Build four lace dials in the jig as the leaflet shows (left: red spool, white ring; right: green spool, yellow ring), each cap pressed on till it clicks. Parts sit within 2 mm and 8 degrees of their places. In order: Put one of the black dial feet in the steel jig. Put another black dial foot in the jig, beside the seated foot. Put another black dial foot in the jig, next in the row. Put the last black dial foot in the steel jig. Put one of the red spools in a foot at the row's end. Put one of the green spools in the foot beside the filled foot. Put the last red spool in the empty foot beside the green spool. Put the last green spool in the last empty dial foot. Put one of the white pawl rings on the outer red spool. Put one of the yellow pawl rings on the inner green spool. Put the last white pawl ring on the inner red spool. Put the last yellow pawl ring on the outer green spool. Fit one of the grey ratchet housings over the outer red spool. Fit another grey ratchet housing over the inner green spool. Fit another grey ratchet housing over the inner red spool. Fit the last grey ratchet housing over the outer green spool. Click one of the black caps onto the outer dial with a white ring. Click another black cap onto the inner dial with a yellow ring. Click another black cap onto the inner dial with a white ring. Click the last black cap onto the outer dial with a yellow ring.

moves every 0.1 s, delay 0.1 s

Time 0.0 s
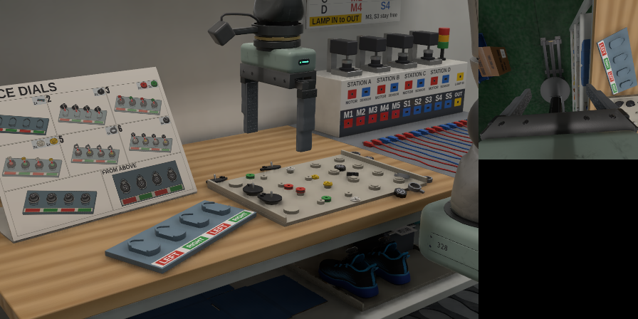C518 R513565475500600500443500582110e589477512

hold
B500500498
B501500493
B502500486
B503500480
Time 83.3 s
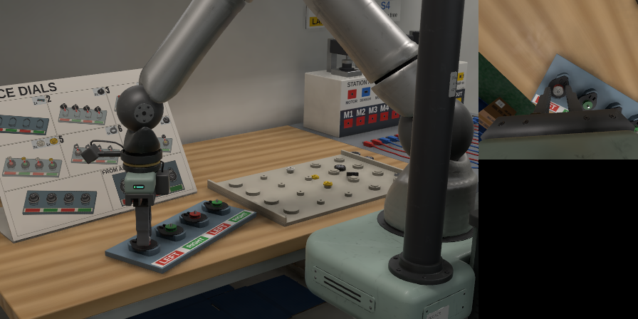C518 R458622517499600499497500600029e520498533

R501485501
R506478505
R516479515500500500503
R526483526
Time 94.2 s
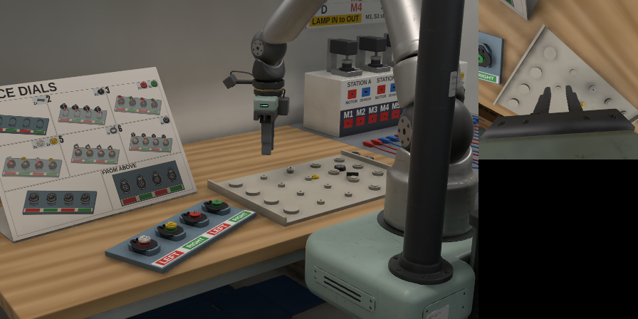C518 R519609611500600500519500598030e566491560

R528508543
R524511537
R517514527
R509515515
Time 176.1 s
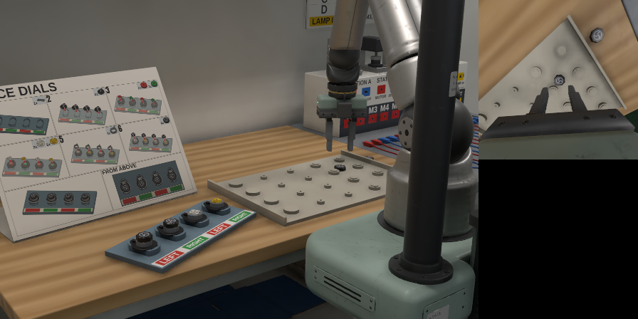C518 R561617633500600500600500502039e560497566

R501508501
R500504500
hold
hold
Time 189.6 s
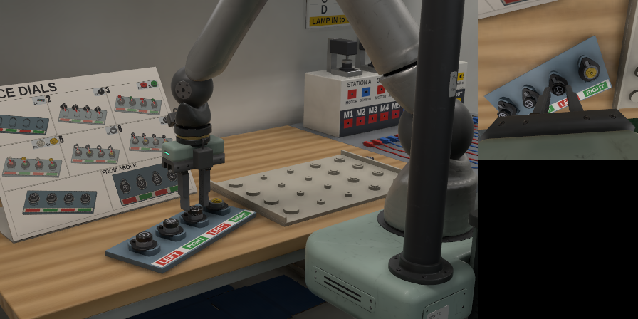C518 R478618548500600500583500556038e531489526

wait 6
R501503500
R501505500500500500480
R500504500
hold
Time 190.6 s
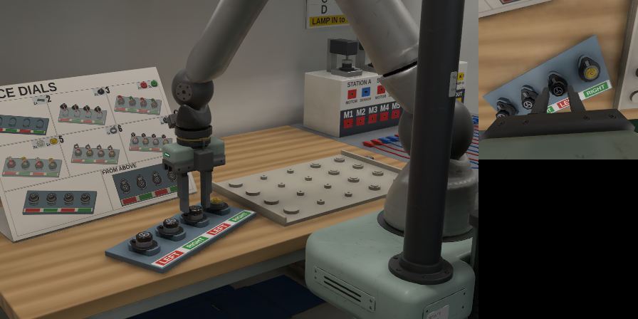C518 R479619548500600500583500556027e531490526

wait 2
R500500500
R500499500
R500497500
R500495500
hold
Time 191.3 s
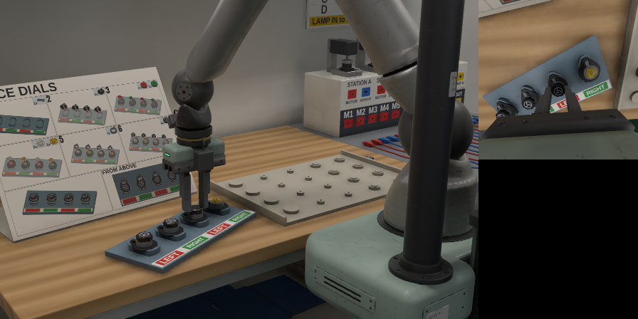C518 R479619548500600500583500556027e531489526

hold
hold
hold
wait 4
R500500500499501498500
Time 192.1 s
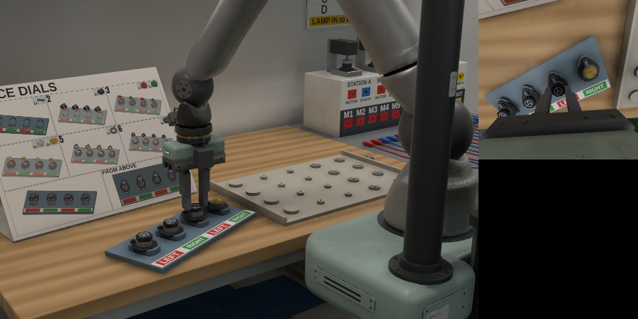C518 R479618548500600500583500556027e531489526

R499500500497502495500
R499501501496502494500
R500503501
R500503500499500499500
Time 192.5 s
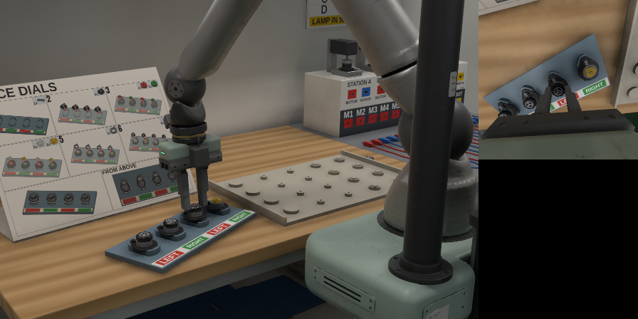C518 R478618548506600496584497554027e529491527

R499502500
R499501500501500502500
R500502500503500504500
R500502500503500505500
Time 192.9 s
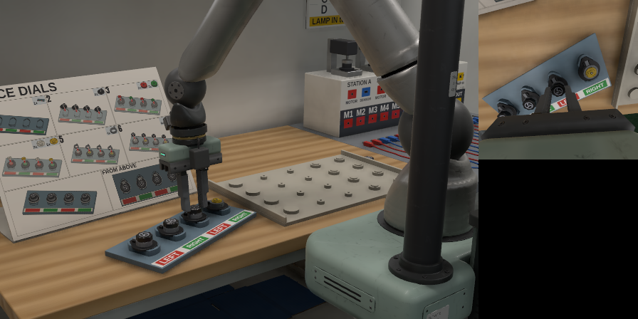C518 R478619548503600498584498554027e529490527

R500502500502500503500
R500502500501500502500
R500500500500500500500
hold
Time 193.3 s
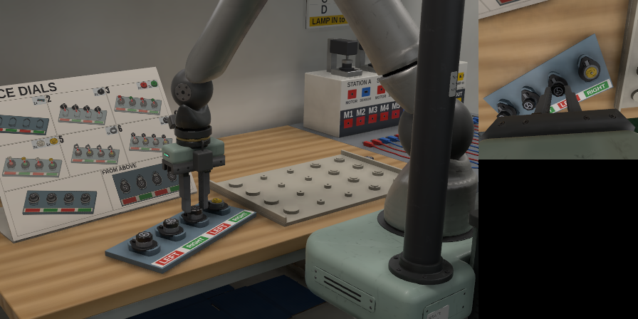C518 R479619548500600500584500554027e530490526

hold
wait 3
R499501501
R499502501500500499510
hold
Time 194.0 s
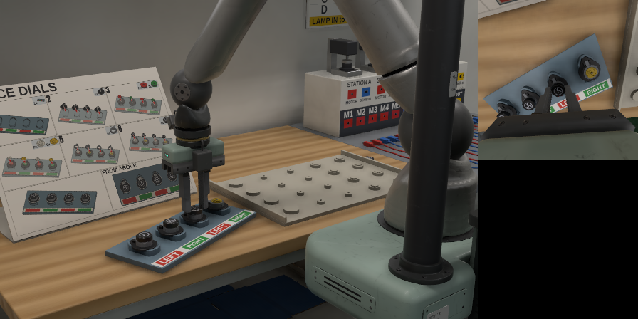C518 R478619548501600499584500554032e530490527

R500499500
R502489501
R504480504
R513480514500501501500
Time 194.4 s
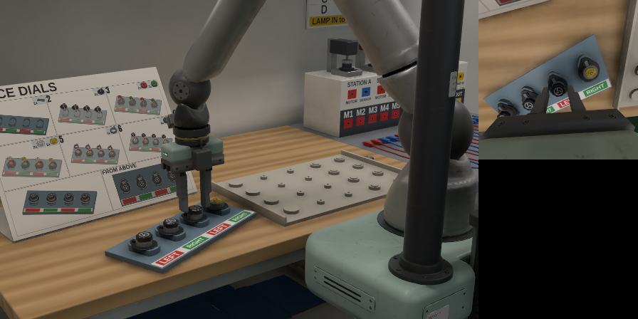C518 R479617548502600499584499554037e533488526

R524486525500503500500
R532491534500506500500
R535493538500507500500
R537494539500508500500
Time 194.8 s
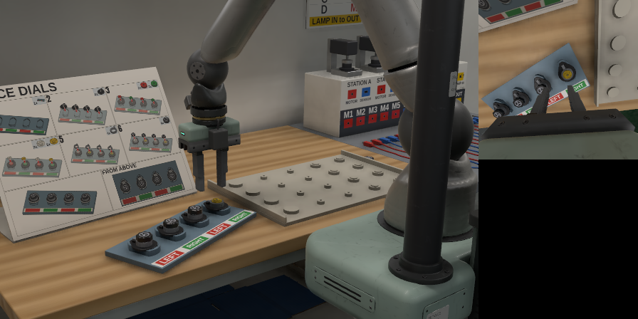C518 R490611560501600499587500549037e542484529

R537496539500509500500
R538497540500510500500
R538498540500510499500
R537498540501509499500
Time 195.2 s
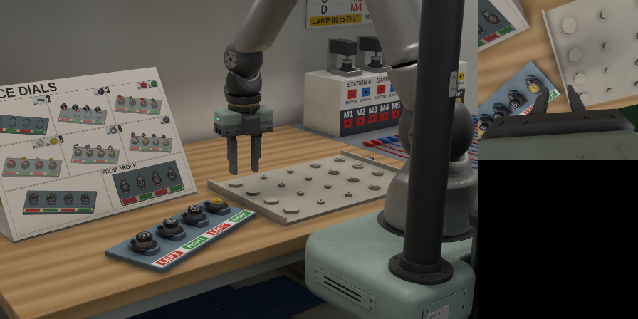C518 R507609577500600499593500536037e549483534

R537499540501509500500
R538499540500510500500
R537500540500510500500
R537500540501509500500
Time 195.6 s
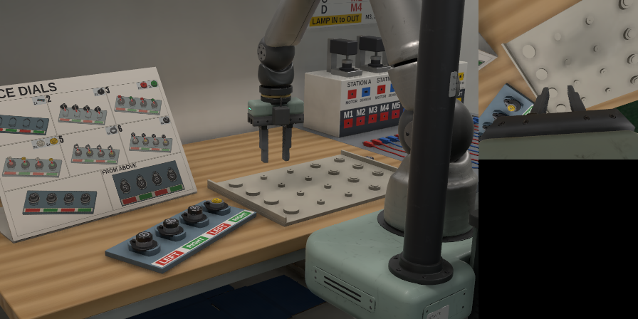C518 R522608593501600499597500524037e552484539

R538500540501509500500
R538501540500510500500
R537502540500510500500
R537502540501509500500
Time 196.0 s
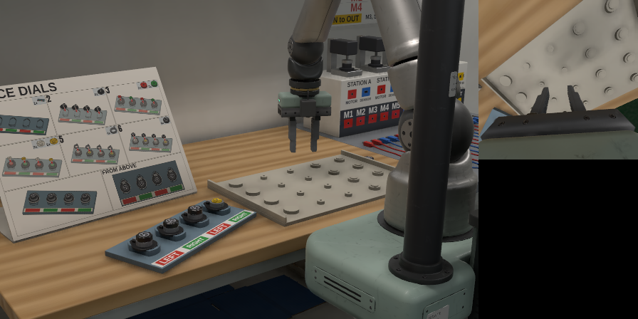C518 R538609610500600499600500510037e555487548

R537502539501509500500
R537503540500510500500
R537504540500510500500
R537505540501510500500
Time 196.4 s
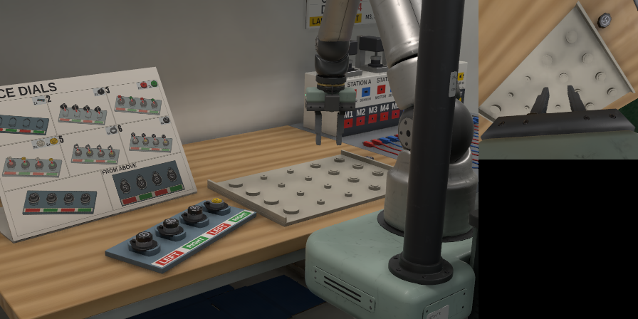C518 R555610628500600499600500495037e559492559

R537505539501509499500
R537507539500509500500
R536509538500509500500
R532511534501508500500
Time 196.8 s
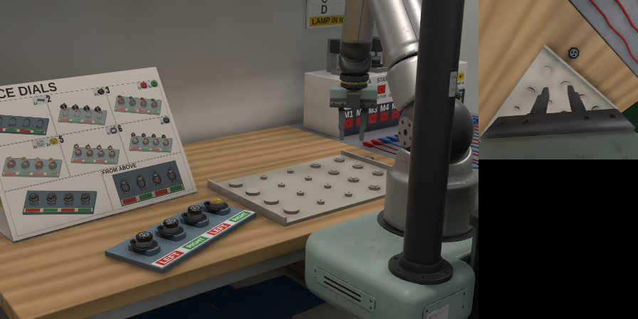C518 R571612645500600499598500480037e564501572

R524512527501507500500
R515514516
R507515507500502500500
R501511502
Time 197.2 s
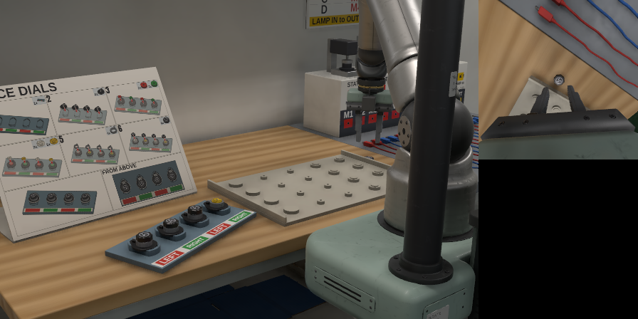C518 R583618657500600500596500471037e569512583

R500506501
hold
R500501500
hold
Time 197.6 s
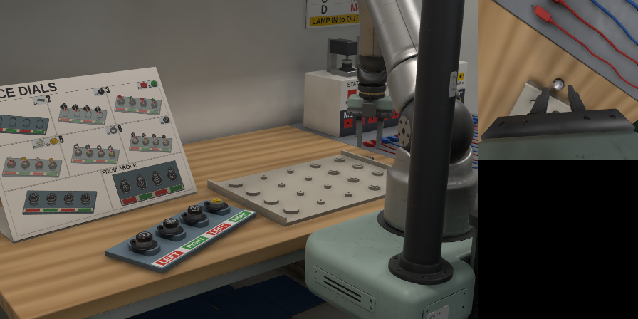C518 R583621657500600500595500470037e569512583

hold
R500508499
R501516499501499500500
R501517500
R500513500
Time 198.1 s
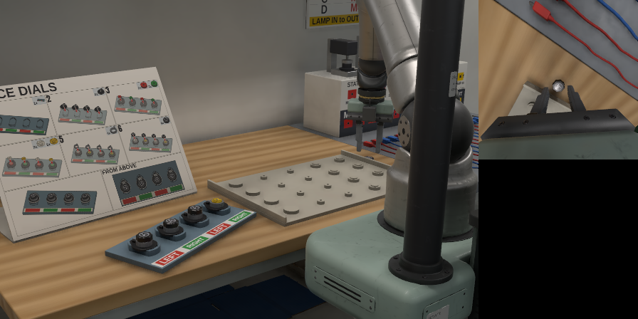C518 R583625657500600500596500471037e569514585

R500509500
R500505500
R500502500
hold
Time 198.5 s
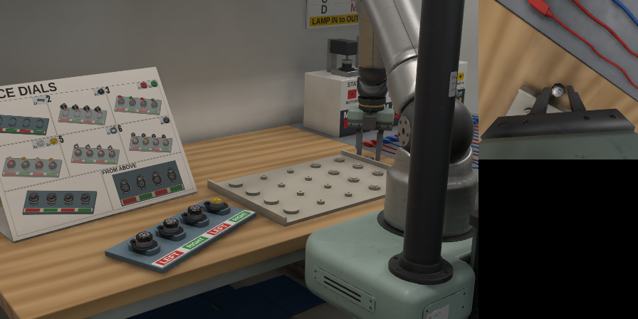C518 R583628657500600500596500471037e569516586

R500500500500500500478
hold
hold
hold
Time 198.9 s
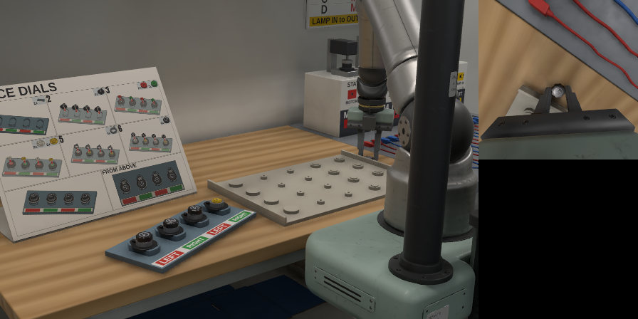C518 R583629657500600500596500471027e569516586

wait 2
R499489499
R497478497
R489475488500498500500
R479479478499496500500
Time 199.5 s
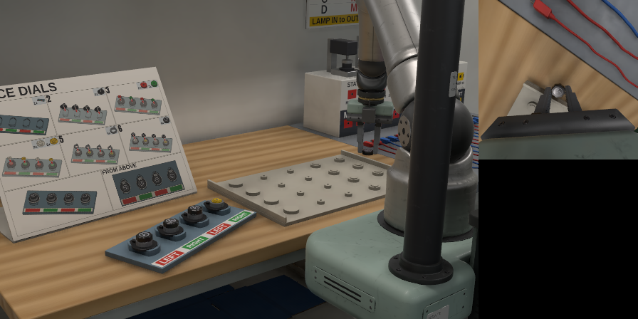C518 R581621655500600501596500472027e568510582

R470483470499494500500
R466486465500492500500
R464489463500490500500
R463491463499489500500
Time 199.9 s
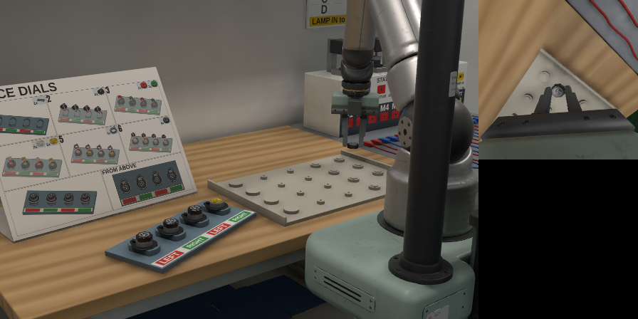C518 R569615642500600501598500482027e564502573

R463492463499489500500
R463493463500490500500
R463494462500490500500
R463495463499489500500
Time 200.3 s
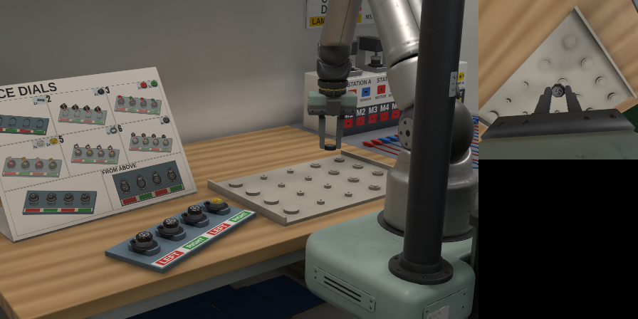C518 R552612626500600501600500498027e559493561

R463496463499489500500
R463496463500489500500
R463497462500489500500
R463497462500489500500
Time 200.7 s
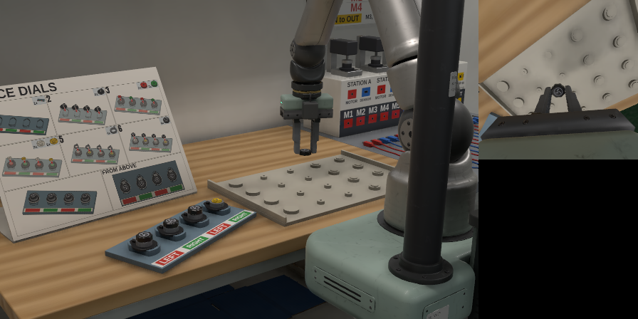C518 R536610610500600501599500515027e555488550

R463498463500490500500
R463498463499489500500
R463499463499489500500
R463500463500489500500
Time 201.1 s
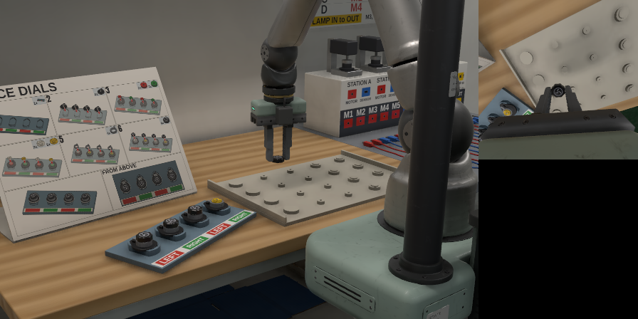C518 R517609591500600500594500533027e550484539

R463501462500489500500
R463502462500489501500
R463504463500489501500
R464505463499490500500
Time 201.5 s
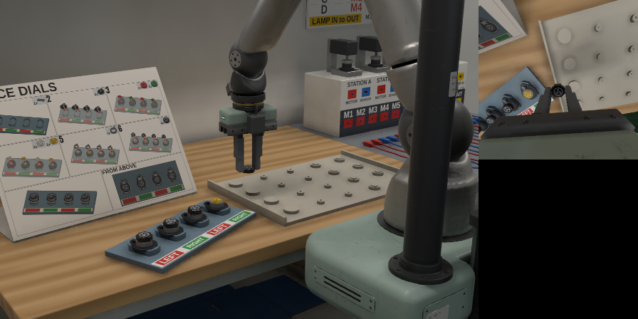C518 R502610577500600501588500547027e547484535

R468508468499491500500
R474511474500492500500
R485513484500495500500
R493514493
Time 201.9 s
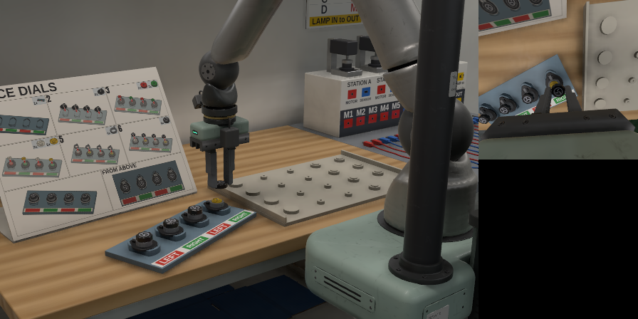C518 R489615563500600500581499558027e538487532

R498511498
R499507500
hold
hold
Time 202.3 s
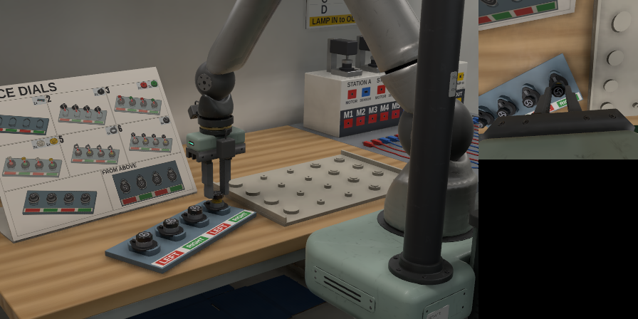C518 R489618563500600500581500558027e536488533

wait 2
R501501500
R501503500
R500505500
R500506500
